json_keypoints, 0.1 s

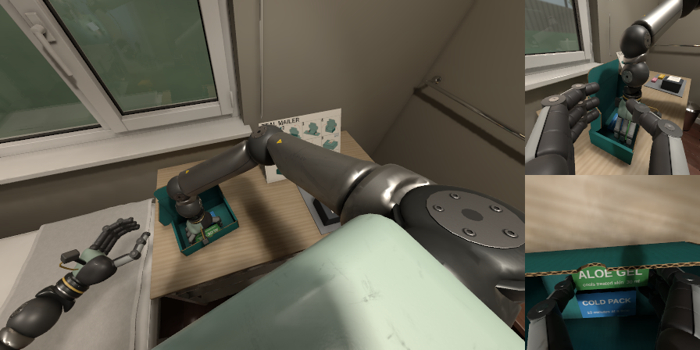R 483 23 23, 1 0 -100, -3 100 0, 100, tips 0 -62 145, 23 56 146, 0 56 146, -23 47 147. L 472 178 256, 46 -88 -8, -89 -46 -7, 38, tips 0 29 145, 23 -28 147, 0 -27 146, -23 -27 147. Base. Head -30 52. Camera 120 -35 777, 53 -31 -79, -50 -87 0
{"right": {"points": [482.1, 22.9, 142.8, 484.8, -37.3, 23.0, 481.4, 82.4, 22.7], "thumb": [0.0, -61.7, 145.1], "index": [23.0, 55.8, 146.4], "middle": [0.0, 55.8, 146.0], "ring": [-23.0, 47.2, 146.8]}, "left": {"points": [416.4, 284.5, 265.1, 446.0, 165.1, 253.4, 497.7, 191.8, 257.6], "thumb": [0.0, 29.0, 145.0], "index": [23.0, -27.6, 146.8], "middle": [0.0, -26.9, 146.3], "ring": [-23.0, -27.1, 146.8]}, "base": [0.0, 0.0, 0.000], "head": [-0.522, 0.908]}

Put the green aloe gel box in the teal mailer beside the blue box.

{"right": {"points": [481.6, 23.6, 142.5, 484.5, -39.4, 22.8, 480.9, 85.2, 22.1], "thumb": [0.0, -64.4, 144.9], "index": [23.0, 58.3, 146.6], "middle": [0.0, 58.3, 146.2], "ring": [-23.0, 49.4, 146.9]}, "left": {"points": [416.4, 284.3, 265.2, 446.1, 165.1, 253.5, 497.5, 191.6, 257.7], "thumb": [0.0, 29.2, 145.1], "index": [23.0, -27.8, 146.1], "middle": [0.0, -27.0, 146.2], "ring": [-23.0, -27.0, 146.7]}}
